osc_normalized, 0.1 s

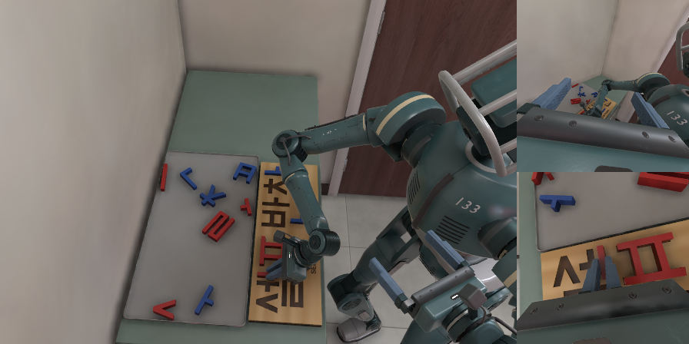R 446 -143 835, 52 -27 -81, -47 -88 -1, 11. L 346 124 1290, 5 -100 -7, -100 -5 0, 110. Base. Camera 744 367 1946, -29 -58 -76, -91 42 2

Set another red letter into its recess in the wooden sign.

[0.001, 0.002, 0.000, 0.000, 0.000, 0.000, 0.53, 0.000, 0.000, 0.000, 0.000, 0.000, 0.000, -1.00, 0.000, 0.000, 0.000]
